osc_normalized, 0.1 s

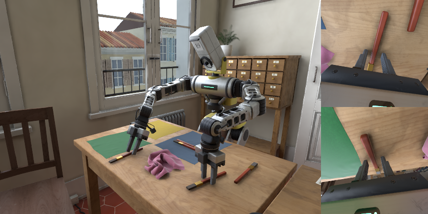R 673 -73 758, 50 3 -86, -5 100 0, 37. L 595 323 756, 0 0 -100, 22 98 0, 38. Base. Camera 1200 690 1210, -67 -70 -24, -72 69 -1

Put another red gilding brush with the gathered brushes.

[0.000, -0.003, 0.003, 0.001, 0.000, -0.013, 1.00, 0.000, 0.000, -0.006, 0.000, 0.000, 0.000, 0.99, 0.000, 0.000, 0.000]
